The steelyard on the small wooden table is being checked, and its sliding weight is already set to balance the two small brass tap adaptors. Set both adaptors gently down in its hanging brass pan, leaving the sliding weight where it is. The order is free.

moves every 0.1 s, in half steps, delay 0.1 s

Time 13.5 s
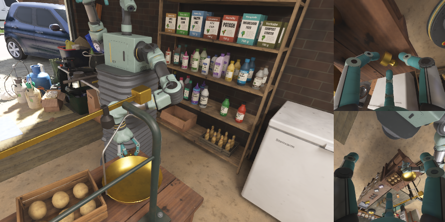C528 R404490500500600500584500446142t500418647i571541647m429541647e378467555 L461656427526596487437527573047t500531647i528484647m473484647e510577452

Lt500494500i496502500m505503500
Lt500494500i496502500m505503500
Lt500494500i496502500m505503500
Lt500498499i499500499m502501499
Lt500492496i491505496m510506495
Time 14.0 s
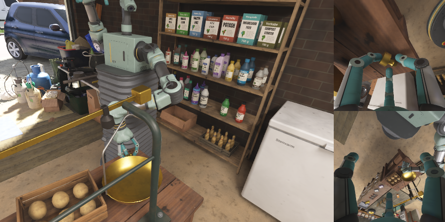C528 R404490500500600500584500446142t500418647i571541647m429541647e378467555 L461656427526596487437527573036t500524648i524486647m477486648e510577452

Lt500486494i483510492m518511491
Lt500482492i478513489m522514488
L499486504
L496468505t500488495i487508494m514509493
L493448497501504498500
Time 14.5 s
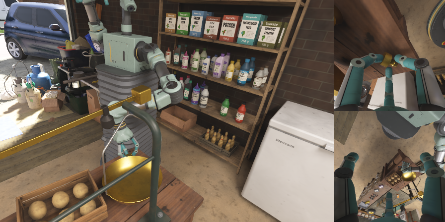C528 R404490500500600500584500446142t500418647i571541647m429541647e378467555 L461655427526596487437527573030t500523646i520488645m481488646e510577452

L489432485501508498500m512509494
L487418467501510496500
L486410452501510496500t500487495i488508494m513510493
L489408438500512496500t500486494i486510493m515512492
L496414432499512497500t500484492i484511491m517513490
